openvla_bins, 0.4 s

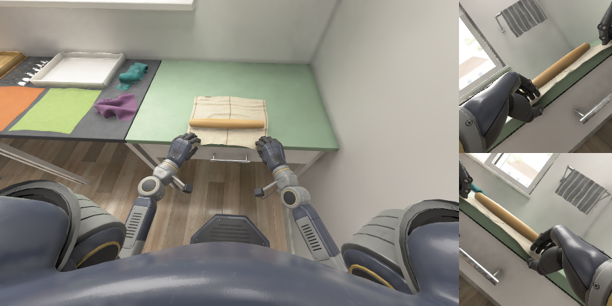R 122 -22 628, -22 -28 94, -20 -93 -32, 18, tips 15 30 124, 21 63 126, 4 64 126, -12 62 122, -28 64 109. L -138 -32 636, 30 -24 92, -27 91 32, 20, tips 15 -31 124, 21 -65 126, 4 -66 125, -12 -62 122, -27 -63 110. Base. Head 3 60. Camera 1335, 0 -50 -87

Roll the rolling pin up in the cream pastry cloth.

127 125 125 107 133 124 17 128 131 127 128 125 128 128 127 127 128 123 128 128 122 128 130 124 125 110 121 132 18 128 122 128 127 132 128 128 135 128 128 131 127 128 130 128 128 128 128 128 128
